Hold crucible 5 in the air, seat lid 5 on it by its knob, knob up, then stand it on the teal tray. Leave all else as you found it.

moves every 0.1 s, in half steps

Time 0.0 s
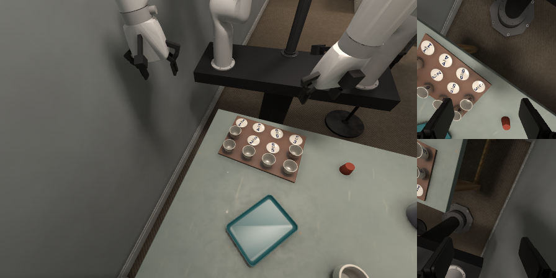C556 R455596379511599488401511503089e506515474 L571604352489599508597510521089e655517416

R500500500500500500460 L500500500500500500460
R506504497496496499500 L498502498502496500460
R515510492492492497500 L493506493504490503460
R530516484487486494500 L488512486506482503460
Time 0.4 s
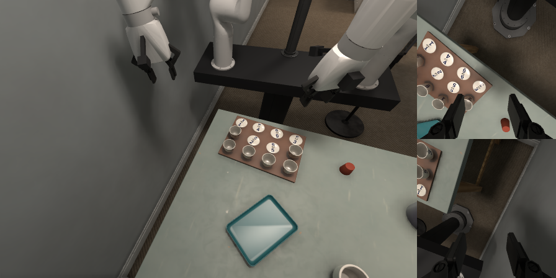C556 R457597378512598486401512499059e507515474 L570604351488599508596510525063e654517416

R542522475479480493500 L482516482507476505460
R550528472475476493500 L479518479511470508474
R552530472473474490500 L479520477511468508500
R552528472471474490500 L477520477511468506500
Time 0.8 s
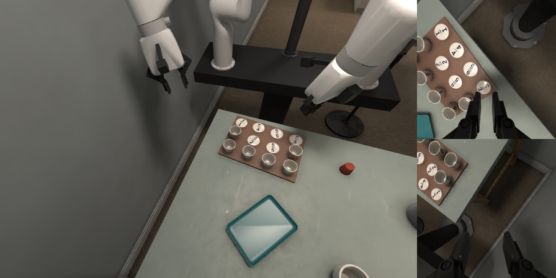C556 R468603372524593471404517477049e508515476 L565609346481597513587511548016e651519411

R552528472471474490500 L474518481511468508500
R552528472473474490500 L477522477511466508500
R554530473473474490500 L479520475511466508500
R552530472473474490500 L477520477511468508500
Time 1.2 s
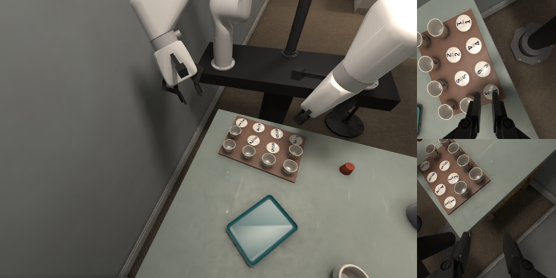C556 R480610366537583459412517455049e507515474 L560613341472595515572510569016e647521405

R552528472471474490500 L477520477511468508500
R554528473471474490500 L477522477511466508500
R554528473473474490500 L479520477511466508500
R554528473473474490500 L477520477511468508500
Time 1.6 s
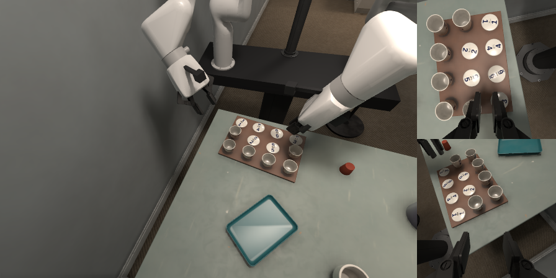C556 R492616360551571452424511435049e505516467 L555618336464592516552506585016e644524401

R550526472473474490500 L477520477509468507500
R550526474473474490500 L477516479509470505500
R548524476475476491500 L480518481509472505500
R537520481481482491500 L484514484507478505500
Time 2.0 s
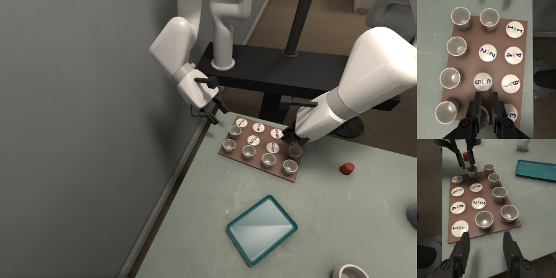C556 R502621354565558451438502421049e501518457 L550622332457589513531501595016e641526397

R526512487487488494500 L489508491505486505500
R513508496492494497500 L495502495502492502500
hold
hold
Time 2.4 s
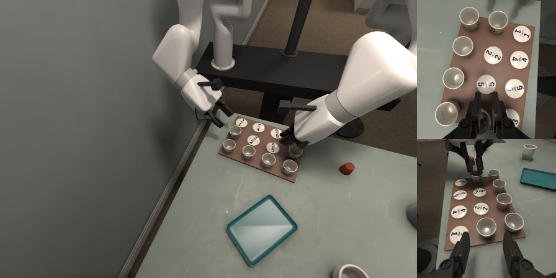C556 R505622353568554451442499419049e500519453 L549622331455588513526500596016e641527396

L500500500
hold
R504508497
R511522491
R518534488
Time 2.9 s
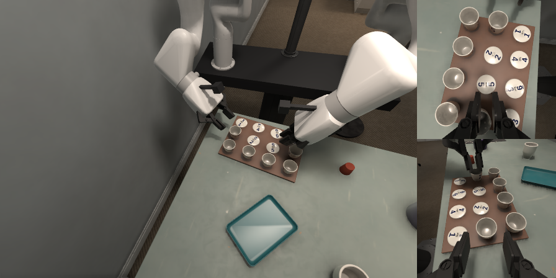C556 R506626352568554451442500419049e500520452 L549622331455588513527500596016e641527396

R518540488
R515536490
R511528495
R503516496
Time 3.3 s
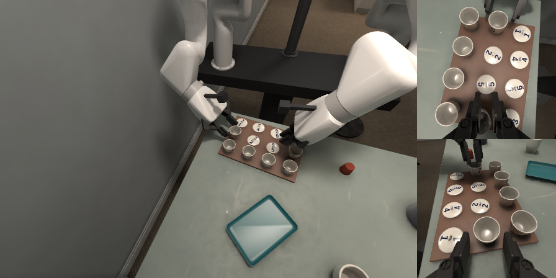C556 R509632350568554451442500419049e498523446 L549622331455588513527500596016e641527396

R502512498
R500506498
hold
hold
R500500500500500500484
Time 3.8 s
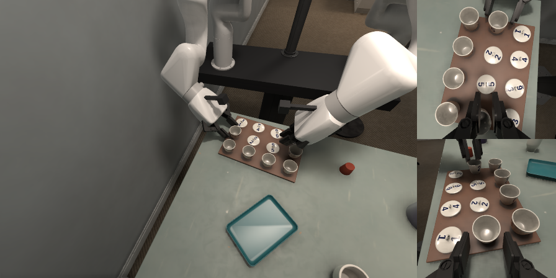C556 R509634350568554451442500419049e498523445 L549622331455588513527500596016e641527396

hold
hold
hold
R500500500500500500493
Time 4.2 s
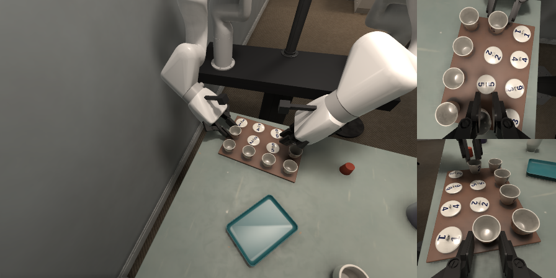C556 R509634350568554451442500419037e498523445 L549622331455588513527500596016e641527396

hold
hold
hold
R500488500
R500472500
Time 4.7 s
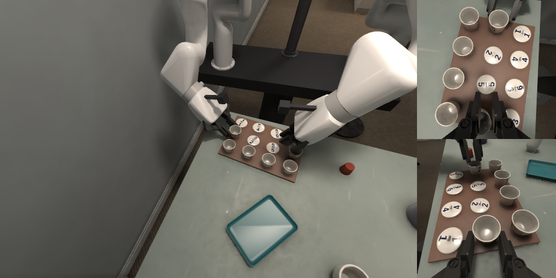C556 R509632350568554451442500419036e498523445 L549622331455588513527500596016e641527396

R503448494
R505434491502502500500
R509442481500512500500
R513466476500524500500
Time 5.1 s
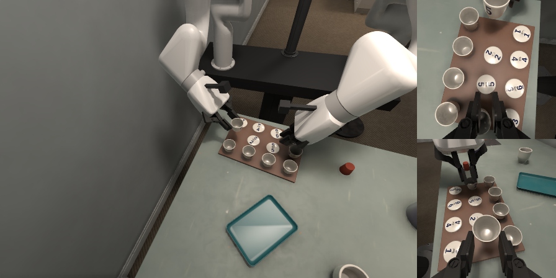C556 R510620347565554447436500423036e502519453 L549622331455588513527500596016e641527396

R516482472500532500500
R514482468498534500500
R514488470500532500500
R516494474500528502500
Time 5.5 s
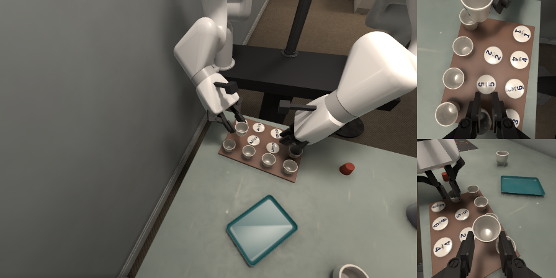C556 R513617340551554433420500440036e505518456 L549622331455588513527500596016e641527396

R511494481500520502500
R508498489500512500500
R501498494500506500500
hold
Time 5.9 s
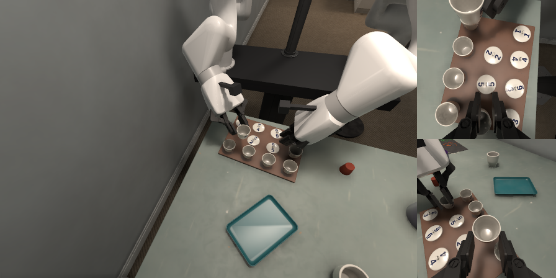C556 R514616338545554429416500446036e507518456 L549622331455588513527500596016e641527396

hold
hold
L488510502
L477522507
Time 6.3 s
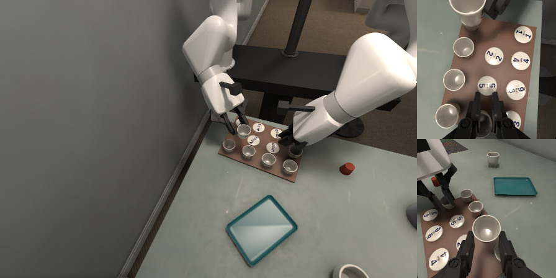C556 R515616338545554429416500446036e507518456 L549623330455588512526500596016e640528396

L470534512
L473536509
L479530503
L487522506
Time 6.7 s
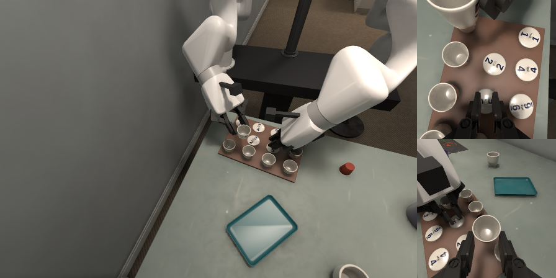C556 R515616338545554429416500446036e507518456 L543630332455588513527499596016e636531393

L494512499
L498512502
hold
hold
hold
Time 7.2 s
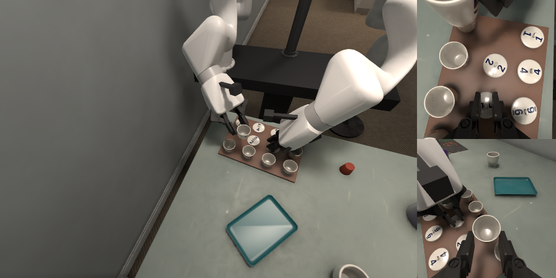C556 R515616338545554429416500446036e507518456 L542632333455588513527500596016e635532392

L500500500500500500484
hold
hold
hold
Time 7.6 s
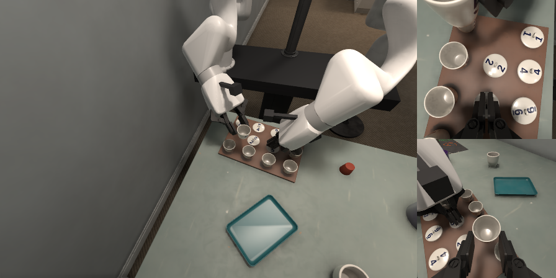C556 R515616338545554429416500446036e507518456 L542632333455588513527500596003e635532392

hold
hold
L500486498
L500468500
L496440497
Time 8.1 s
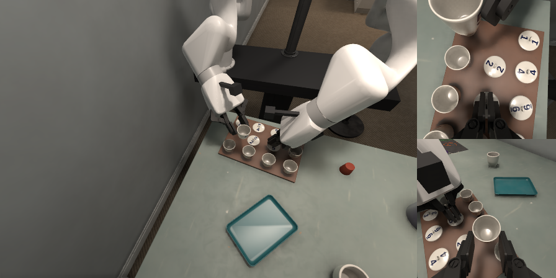C556 R515616338545554429416500446036e507518456 L542628333455588512527500596003e636531393

L490422501500498500500
L471414502500488500500
L453420504500480500500
L443434505500476498500
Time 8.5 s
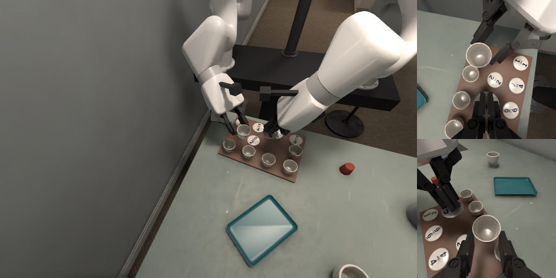C556 R515616338545554429416500446036e507518456 L535610333454588508516500599003e637528398

R500500500 L445442501500476500500
L459460503500482500500
L476480501500488500500
L488490498
